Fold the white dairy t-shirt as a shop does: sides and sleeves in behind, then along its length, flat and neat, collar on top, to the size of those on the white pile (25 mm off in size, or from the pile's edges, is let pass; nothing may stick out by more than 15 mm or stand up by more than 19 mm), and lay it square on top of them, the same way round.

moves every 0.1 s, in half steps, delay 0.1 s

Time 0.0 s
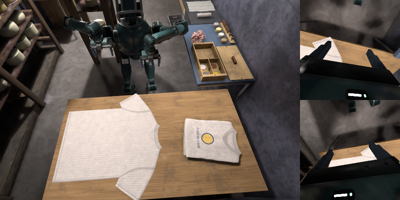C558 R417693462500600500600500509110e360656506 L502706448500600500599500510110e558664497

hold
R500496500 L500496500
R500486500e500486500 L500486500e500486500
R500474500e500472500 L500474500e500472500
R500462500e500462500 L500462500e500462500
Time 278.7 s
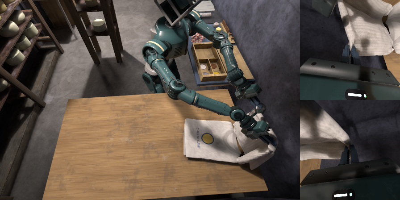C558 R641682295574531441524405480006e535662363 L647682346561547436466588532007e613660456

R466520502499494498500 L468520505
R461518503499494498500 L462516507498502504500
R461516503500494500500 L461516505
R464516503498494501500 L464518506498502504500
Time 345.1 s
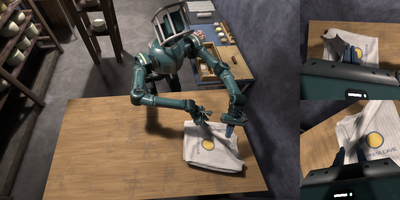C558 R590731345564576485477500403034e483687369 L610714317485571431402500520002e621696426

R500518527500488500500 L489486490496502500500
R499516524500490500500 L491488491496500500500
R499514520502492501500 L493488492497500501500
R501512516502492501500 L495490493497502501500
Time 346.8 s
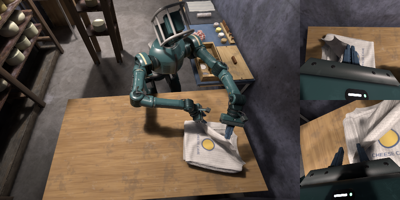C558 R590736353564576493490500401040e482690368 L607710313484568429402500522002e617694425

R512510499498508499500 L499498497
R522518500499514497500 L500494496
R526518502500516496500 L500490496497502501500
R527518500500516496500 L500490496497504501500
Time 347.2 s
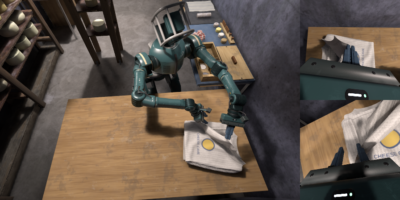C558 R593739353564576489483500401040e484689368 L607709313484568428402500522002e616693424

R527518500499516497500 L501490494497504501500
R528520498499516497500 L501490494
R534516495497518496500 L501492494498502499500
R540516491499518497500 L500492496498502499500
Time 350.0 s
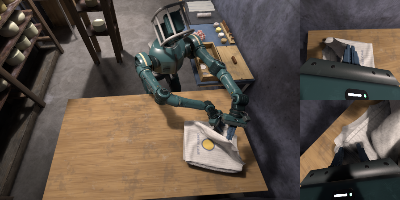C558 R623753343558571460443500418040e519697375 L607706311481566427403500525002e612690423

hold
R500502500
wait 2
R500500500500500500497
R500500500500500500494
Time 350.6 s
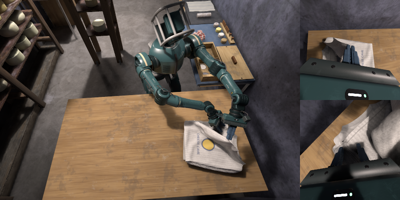C558 R623754343558571460443500418040e519697375 L607706311481566427403500525002e612690423

hold
R500500500500500500496
hold
R502502501
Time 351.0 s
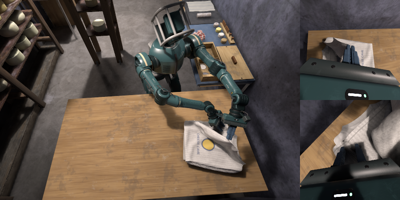C558 R623753343558571460443500418030e519697375 L607706311481566427403500525002e612690423

hold
hold
R500500500500500500496
hold
R500500500
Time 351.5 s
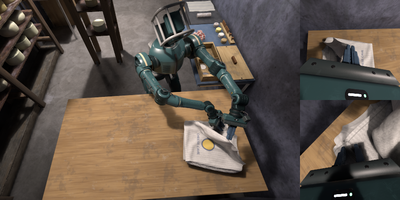C558 R623754343558571460443500418026e519697375 L607706311481566427403500525002e612690423

hold
R500500500500500500495
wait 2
R502500501
R502500501500500500495
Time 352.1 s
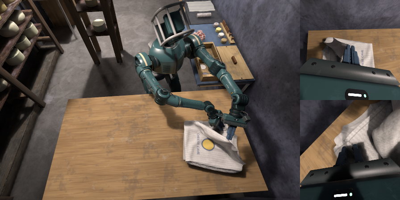C558 R623753343558571460443500418021e519697375 L607706311481566427403500525002e612690423

hold
hold
R500502500
R500502500500500500496
hold
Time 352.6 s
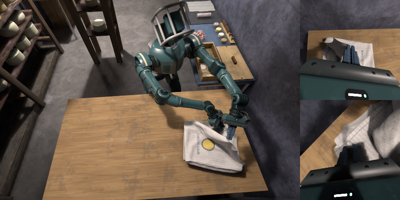C558 R623754343558571460443500418012e519697375 L607706311481566427403500525002e612690423

R502500501
hold
R500500500500500500494
R499500502500500500494
R501500503
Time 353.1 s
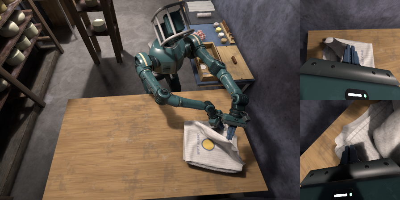C558 R623753343558571460443500418003e519697375 L607706311481566427403500525002e612690423

R502502501500500500495
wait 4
R500500500
hold
hold
hold
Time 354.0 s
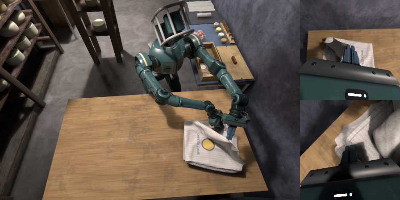C558 R623754343558571460443500418002e519697375 L607706311481566427403500525002e612690423

hold
R501496498500504500500
R501492494498506499500
R502490492498506499500
R500490491498506499500
R499490493498506499500
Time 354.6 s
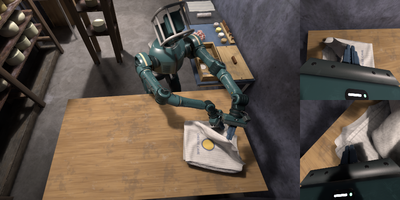C558 R623752342557571458441500420002e520697376 L607706311481566427403500525002e612690423

R499492493498506499500
R500494491499508497500
R500496487499512497500
R501498485499512497500
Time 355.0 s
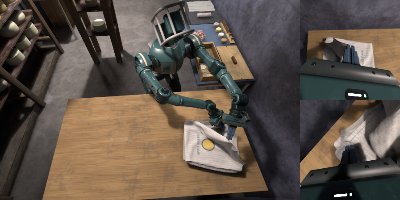C558 R623750341556569454437500423002e521696376 L607706311481566427403500525002e612690423

R500500487498512499500
R500500487498512499500
R500498487496512498500
R498498486497512496500
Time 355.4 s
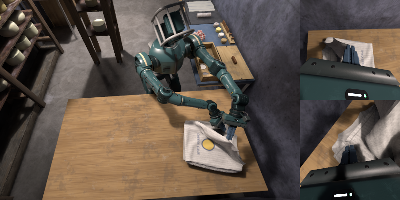C558 R623750338552568449430500429002e523696377 L607706311481566427403500525002e612690423

R499498488499510497500
R501500494500506500500
R501500498
hold
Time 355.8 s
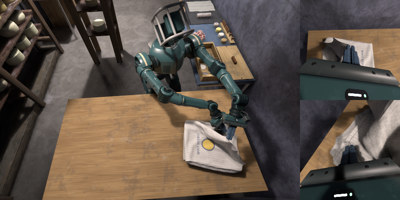C558 R623750335549567444425500434002e524697378 L607706311481566427403500525002e612690423

hold
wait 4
R501500494498506499500
R501500489498510499500
R501502489499512497500
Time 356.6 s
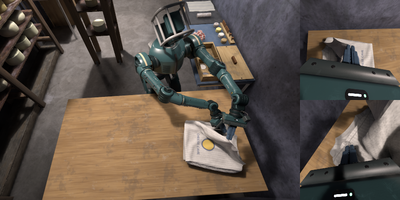C558 R623750335548567443424500435002e525697378 L607706311481566427403500525002e612690423

R499502488499512497500
R501502489496510498500
R501500489496510498500
R501502489498510499500
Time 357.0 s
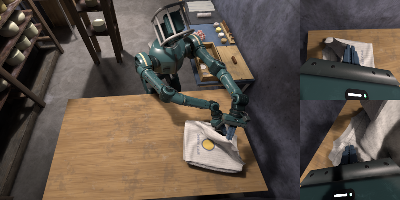C558 R623750332545565438419500441002e527698380 L607706311481566427403500525002e612690423

R500502491500510500500
R500504491500508500500
R500504491498508499500
R500504491498508499500
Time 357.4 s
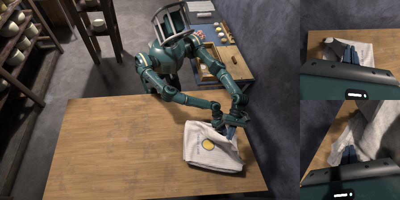C558 R623750330540564435415500447002e530699382 L607706311481566427403500525002e612690423

R500504491500506500500
R498502495500504500500
hold
hold
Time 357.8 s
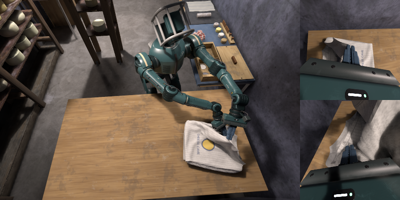C558 R623751328538564433413500451002e532700383 L607706311481566427403500525002e612690423

R501500498
hold
hold
hold
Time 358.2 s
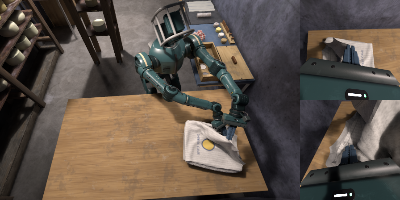C558 R623751328538564433413500451002e532700383 L607706311481566427403500525002e612690423

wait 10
R498504499
R499508497500500500510
R499508497500500500508
R496504498500500500516
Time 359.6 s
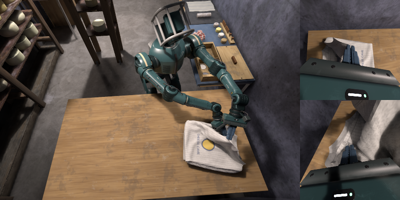C558 R623752328538564433413500451007e532701383 L607706311481566427403500525002e612690423

R496500498
R495500497500500500509
R495500497
hold
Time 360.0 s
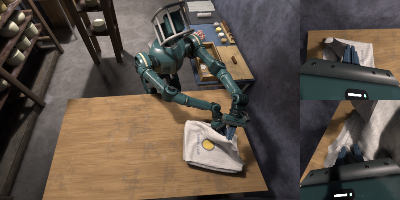C558 R622753328538564433413500451023e531701382 L607706311481566427403500525002e612690423

R499500497
R500498500
R500494504
R501486507
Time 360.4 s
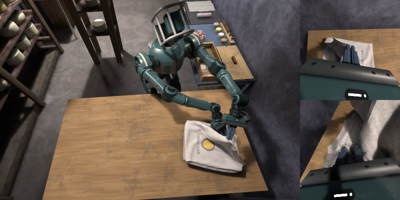C558 R622752328538564433413500451023e531700382 L607706311481566427403500525002e612690423

R500484509
R498484513500502500505e500482500
R495488524500504500500e496476500
R488490538502504501510
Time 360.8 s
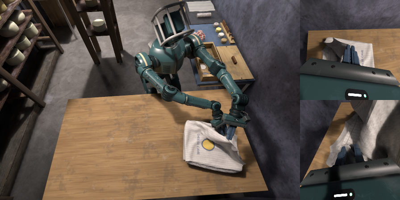C558 R622749330537564432412500452028e530698382 L607706311481566427403500525002e612690423

R483490543502506501500
R485488544502506501505
R485492544502506501500
R482492545502506501505
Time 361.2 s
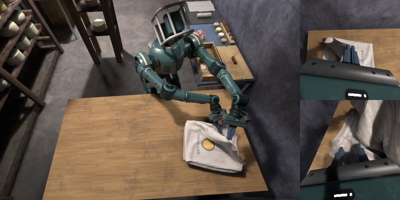C558 R619747340534565432411500455039e528693381 L607706311481566427403500525002e612690423

R479492547504508502500
R477490547505508503506
R477490547505508503500
R474492547505508503505
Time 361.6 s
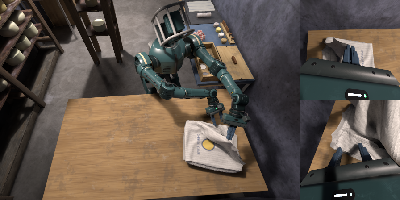C558 R614744350530567432408500460050e526689380 L607706311481566427403500525002e612690423

R474492547505508503500
R476494544505506503500
R486496529
hold
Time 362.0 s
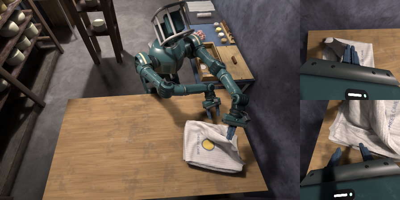C558 R609743360526570433406500465055e525686380 L607706311481566427403500525002e612690423

hold
hold
R495500502500498500500 L503504504
R487498503498494499500 L507508508502500501500
R482494500498490499500e476486490 L513512511503498499500
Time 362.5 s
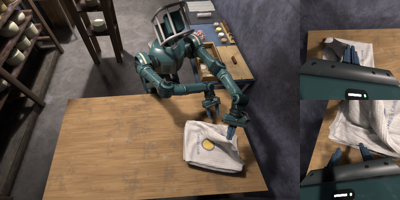C558 R608743360526570433407500464055e524685380 L607706311481566427403500525002e613691423

R478494500498486499500e466482488 L512512513504498500500
R472494502498484499500 L513514513505498498500
R471494504498484499500 L514516516505498498500
R470492503498484499500 L518518518507496499500
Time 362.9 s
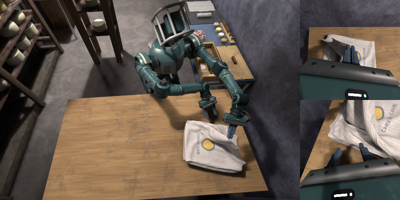C558 R603741361533568435411500455055e517682377 L610709314483569429403500523002e618693425

R472492502496484498500 L520520519507496499500
R473494500496484498500 L519522521507496499500
R477494502498486499500 L521524521507496499500
R481494502500490500500 L522526522507496499500
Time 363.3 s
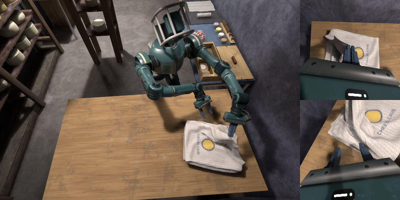C558 R597740361542567438417500445055e507680374 L614714318486572432402500520002e623695427

R484496501500492500500 L522526522507496499500
L522526522508496497500
R497500501 L521528521510496498500
L521528521509496500500
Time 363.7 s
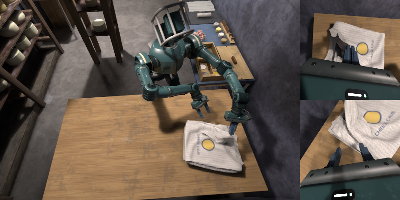C558 R594739362546566441420500440055e501680372 L619719323489576436401500517002e629698430

L521528521507496499500
L521526520505498498500
L520526519507498499500
L518524518507496499500
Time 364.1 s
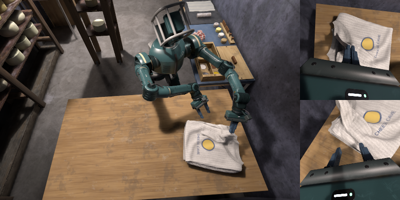C558 R594739362545566440420500440055e501680372 L624725328491579440401500514002e633701433

L516522517505496498500
L515520514505496498500
L513518513
L511516510504498500500
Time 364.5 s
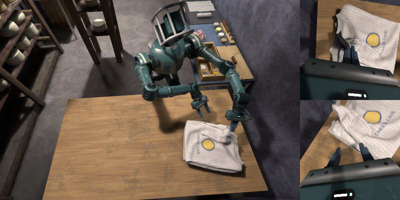C558 R594739362545566440420500440055e501680372 L627730331493582444401500512002e636703435

L509514509
hold
hold
hold
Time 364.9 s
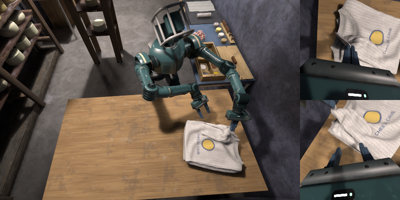C558 R594739362545566440420500440055e501680372 L629733333494583445401500511002e638704436

L500500500
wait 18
R499498497498492499500 L506506505503500499500
R500496496498484499500 L513510513505500498500
R499496493498480499500 L515514514505500498500
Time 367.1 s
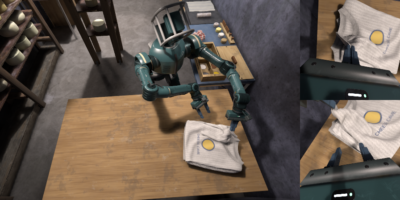C558 R594739362547566441422500438055e500680372 L630733334494584446401500511002e638704437

R499494493497476496500 L515514514504500500500
R498492490497472496500e458500495 L513512513506500501500
R499492488497470496500e455498496 L513512513507500499500
R499492488497466496500e454500497 L515512514505500498500
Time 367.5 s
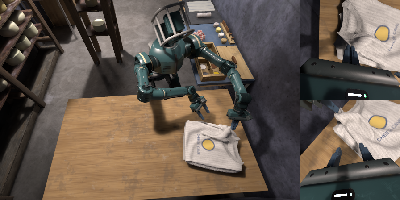C558 R594738360558564450434500425055e493680371 L633736337494586449401500511002e639705438

R499492488497464496500e456500498 L517514515504500500500
R498492490497466496500e462498501 L515514514504500500500
R498492490498468495500e470494503 L513514513505500498500
R498492490498470495500 L510514512505500498500
